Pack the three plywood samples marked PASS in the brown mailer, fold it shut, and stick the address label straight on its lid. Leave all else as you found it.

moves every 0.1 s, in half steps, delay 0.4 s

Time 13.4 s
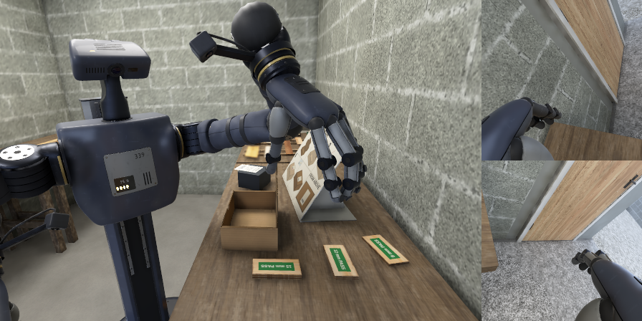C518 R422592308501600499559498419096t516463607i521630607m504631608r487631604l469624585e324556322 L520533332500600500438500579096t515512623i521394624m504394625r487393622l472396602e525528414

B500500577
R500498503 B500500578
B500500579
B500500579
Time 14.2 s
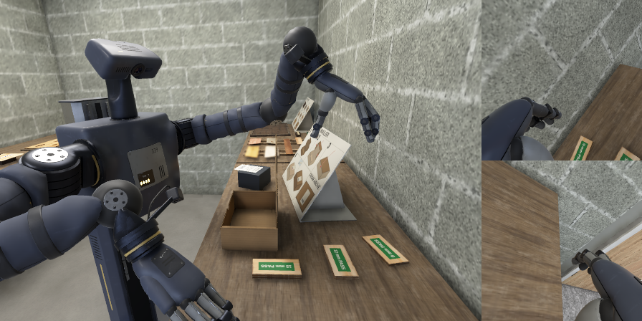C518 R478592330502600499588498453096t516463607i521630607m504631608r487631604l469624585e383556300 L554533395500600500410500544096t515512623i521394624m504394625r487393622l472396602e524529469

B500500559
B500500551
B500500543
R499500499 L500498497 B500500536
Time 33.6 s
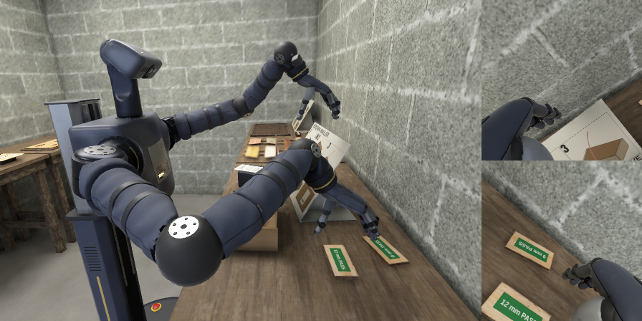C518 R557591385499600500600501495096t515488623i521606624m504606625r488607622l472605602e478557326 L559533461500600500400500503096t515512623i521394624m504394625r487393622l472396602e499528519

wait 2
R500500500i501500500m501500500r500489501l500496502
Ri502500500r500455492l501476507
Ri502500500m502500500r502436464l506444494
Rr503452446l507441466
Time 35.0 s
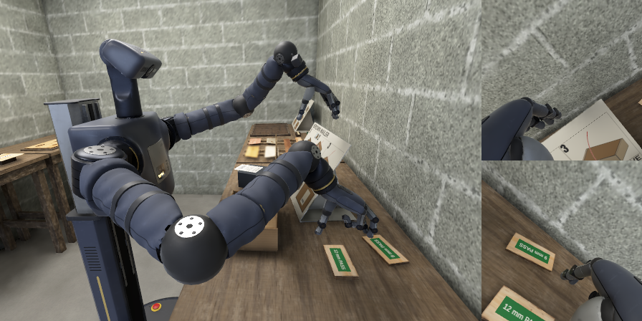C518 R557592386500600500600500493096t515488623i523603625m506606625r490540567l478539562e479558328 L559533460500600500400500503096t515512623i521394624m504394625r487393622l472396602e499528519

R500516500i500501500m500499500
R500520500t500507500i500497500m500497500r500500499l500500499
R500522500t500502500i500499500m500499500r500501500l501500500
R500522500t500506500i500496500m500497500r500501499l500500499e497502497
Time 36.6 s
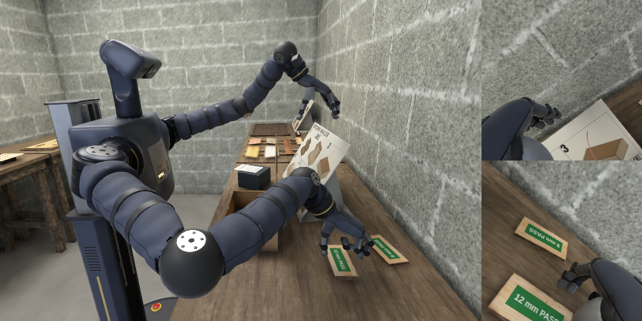C518 R557608386500600500600500493070t515505624i524589625m506589625r490540566l478539560e478564328 L559533460500600500400500503096t515512623i521394624m504394625r487393622l472396602e499528519

R497514500t500511500i500489500m500489500
Rt500502500i500500499m501500500l500500499
Rt500508499i500499499m500498499r500501498l500500498
Rt501514499i499496500m500495499r500500497l501500497
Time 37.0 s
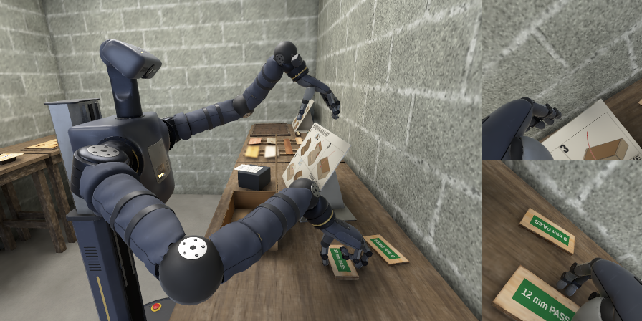C518 R558615386500600500600500493058t515510625i524583626m506583625r490540566l478539560e477567328 L559533460500600500400500503096t515512623i521394624m504394625r487393622l472396602e499528519

Ri499494500m500494499r500500497
Rt501515498i499492500m500491499r500500497l501501497
Ri500491499r500500497
Rr500500497l500500498
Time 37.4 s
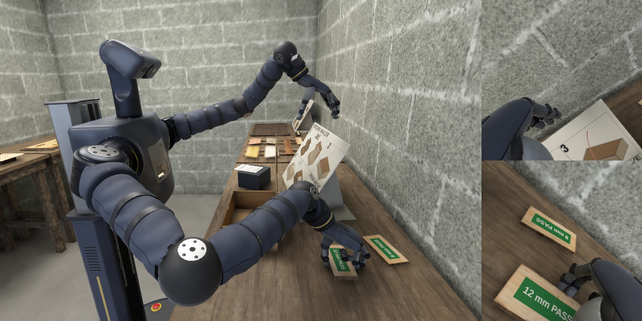C518 R557616386500600500600500493053t515513624i524581625m506581625r490540565l478539559e477568328 L559533460500600500400500503096t515512623i521394624m504394625r487393622l472396602e499528519

Rr500500497l500500498
R500496500
R500488500i499493499r500501498l500501498
R500468500
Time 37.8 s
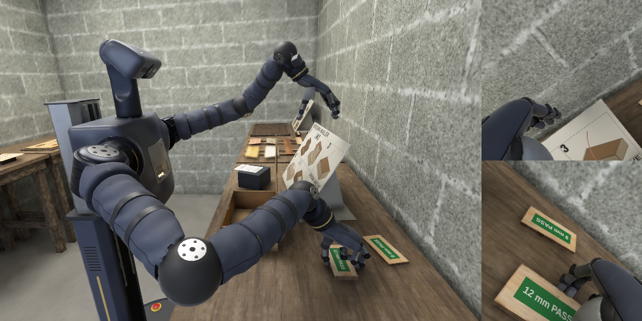C518 R557616386500600500600500493051t515514624i524580625m506580625r490540561l479540555e477568328 L559533460500600500400500503096t515512623i521394624m504394625r487393622l472396602e499528519

R500448500e503472494
R500430500r499501498l500501499
R499418499
R499412496
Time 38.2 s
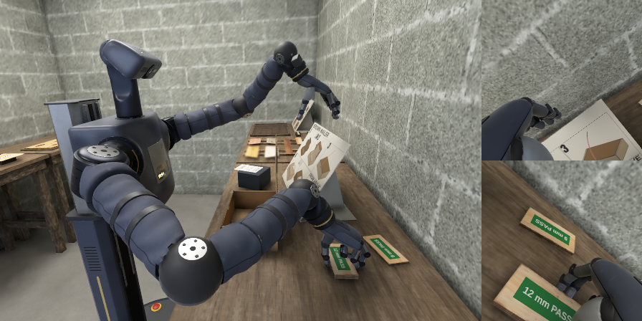C518 R557614386500600500600500493051t515513624i524579625m506580625r490541558l479540553e477568328 L559533460500600500400500503096t515512623i521394624m504394625r487393622l472396602e499528519

R499410493r500502499l500500499
R499406487
R497404483e501456496
R497404480e499450493
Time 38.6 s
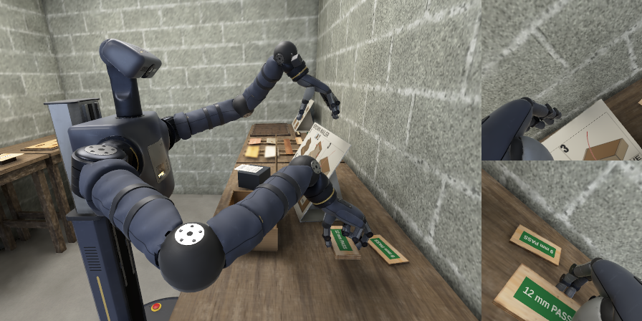C518 R557600386500600500600500493051t515513624i524579625m506580625r490542556l478542552e478561327 L559533460500600500400500503096t515512623i521394624m504394625r487393622l472396602e499528519

R497402477
R492406477500500500500
R483414480
R472428483
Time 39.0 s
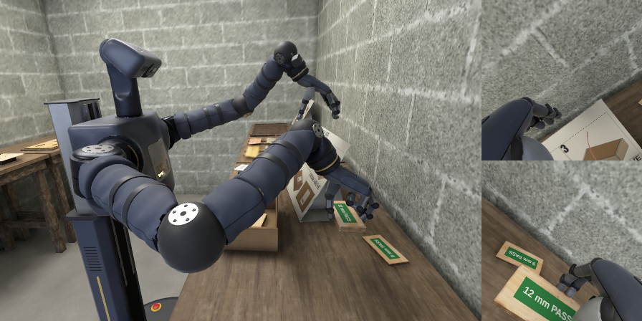C518 R557577382500600500600500493051t515513624i524579625m506580625r490543556l478542551e479552327 L559533460500600500400500503096t515512623i521394624m504394625r487393622l472396602e499528519

R461438488
R446450494
R434462498500502500500
R422476501
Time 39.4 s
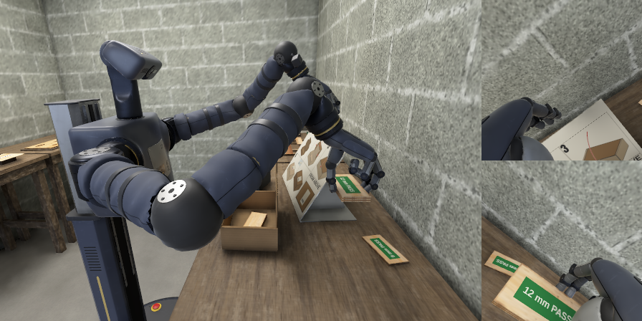C518 R554557378500600500600500493051t515513624i524579625m506580625r490543556l478542551e479543326 L559533460500600500400500503096t515512623i521394624m504394625r487393622l472396602e499529519

R411488506e466488471
R405496512500502503500
R404500513500504503500
R408506517e466482477
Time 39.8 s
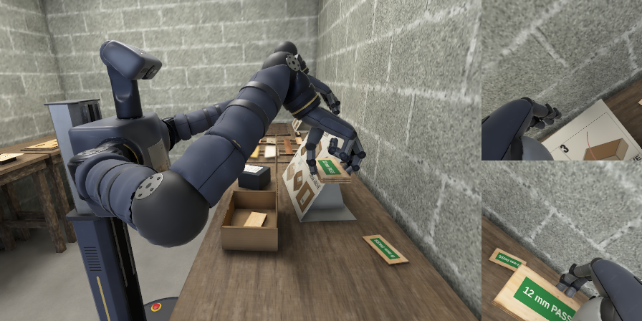C518 R541547377501600500600499492051t515513624i524579625m506580625r490543556l478542551e475539323 L559533460500600500400500503096t515512623i521394624m504394625r487393622l472396602e499529519

R415512522e469476483
R425518529501502501500e479478490
R437526536e492478500
R450532543e507484507
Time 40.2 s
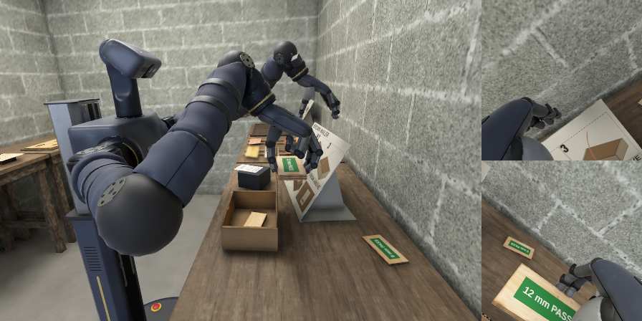C518 R523546378501600500600499491051t515513624i524579625m506579625r490543556l478542551e468537317 L559533460500600500400500503096t515512623i521394624m504394625r487393622l472396602e499528519

R458538549e517480517
R470542555e528478526
R480548559t502516498e543488539
R489556566e550484549
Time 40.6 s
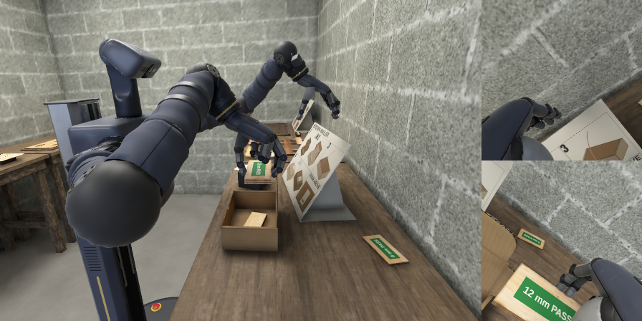C518 R505551386501600500599499490051t515513624i524579625m506579625r490543556l478542551e463532314 L559533460500600500400500503096t515512623i521394624m504394625r487393622l472396602e499528519

R499562571500502500500e557482559
R505564574500502500500
R508566576
R508566576
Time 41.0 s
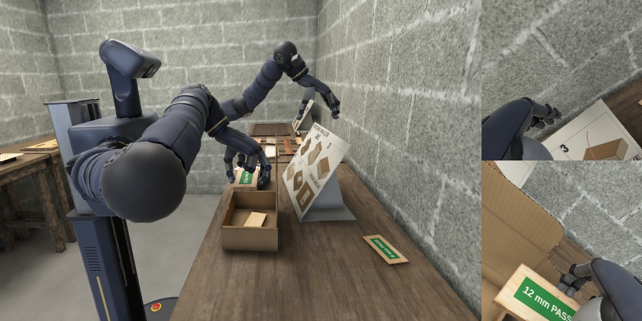C518 R499561398500600500599500490051t516513624i524579625m506579625r490543556l478542551e469528320 L559533460500600500400500503096t515512623i521394624m504394625r487393622l472396602e499528519

R508566576
R508560568
R505552559e533520565
R504538544e522516548
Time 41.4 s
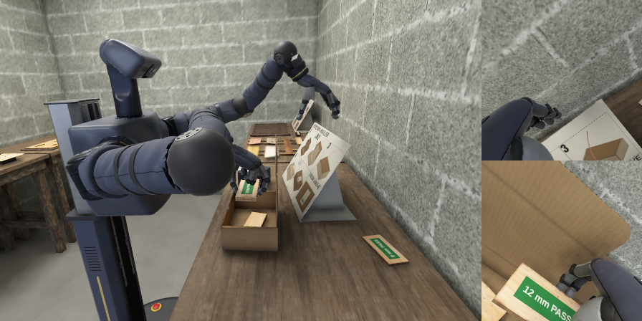C518 R500576415500600500599500489051t516513624i524580625m506579625r490543556l478542551e484528335 L559533460500600500400500503096t515512623i521394624m504394625r487393622l472396602e499528519

R501524527e514516528
R501512513e507510513
Re501500504
hold
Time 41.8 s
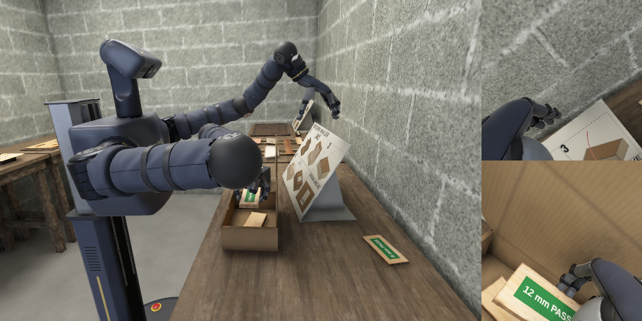C518 R502589429500600500599500489051t516513624i524580625m506579625r490543556l478542551e494534352 L559533461500600500400500503096t515512623i521394624m504394625r487393622l472396602e499528519

Rt500516498i500493500
hold
R499506499
R499514499
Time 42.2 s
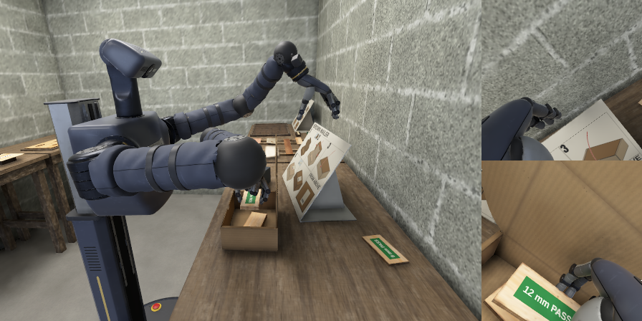C518 R502591432500600500599500489051t516513624i524580625m506579625r490543556l478542551e496536357 L559533460500600500400500503096t515512623i521394624m504394625r487393622l472396602e499528519

R499530499
R499548501
R499554501
R499554499
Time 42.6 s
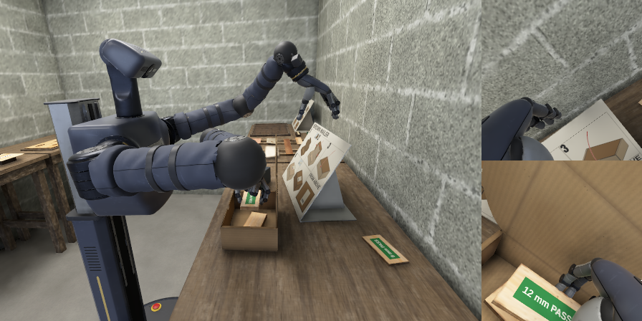C518 R502592432500600500599500489051t516513624i524580626m506579625r490543556l478542551e496536357 L559533460500600500400500503096t515512623i521394624m504394625r487393622l472396602e499528519

R499548499
R499538499t500514498i499494499e501520504
R500528500t500506500i500497500m500497500e501510504
R500518500t500499500i500501500m500501500
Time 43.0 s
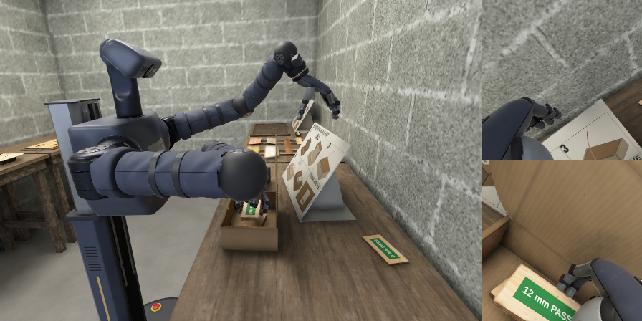C518 R502602432500600500599500489051t516513624i524580626m506579625r490543556l478542551e497542357 L559533461500600500400500503096t515512623i521394624m504394625r487393622l472396602e499528519

R500510500t500498500i500502500m500502500
Rt500498500i500503500m500503500
Rt500497500i500504500m500504500
Rt500494500i500507500m500507500r500499502l500499501
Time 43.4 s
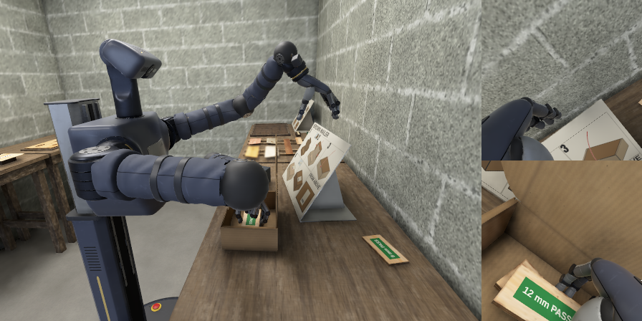C518 R502610432500600500599500489052t515513625i524580626m506580626r490543556l478542551e497547358 L559533460500600500400500503096t515512623i521394624m504394625r487393622l472396602e499528519

Rr500498506l501498506
Rr500499504l500499504
Rr500497504l501499503
R500494500r500498504l500500502
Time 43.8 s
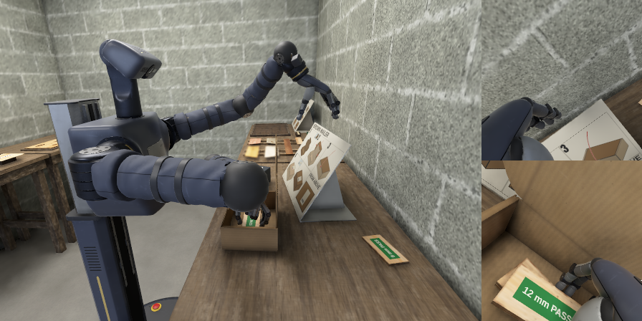C518 R502611432500600500599500489060t515509625i524584626m506584626r490543556l478542551e497548358 L559533460500600500400500503096t515512623i521394624m504394625r487393622l472396602e499528519

R499484501
R499464501l500500502
R500444500r500500502
R499428493l501500502
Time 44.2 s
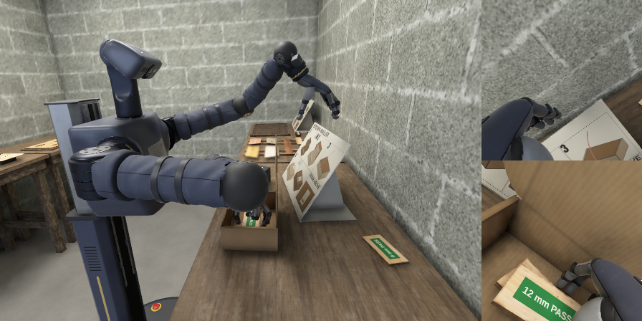C518 R502611432500600500599500489069t515505625i524589626m506589626r490541561l478540555e497548358 L559533460500600500400500503096t515512623i521394624m504394625r487393622l472396602e499528519

R496420487m500501500e490446479
R493416473500498500500r500501501
R491416459500496500500e469442449
R486418446499496501500e455428434
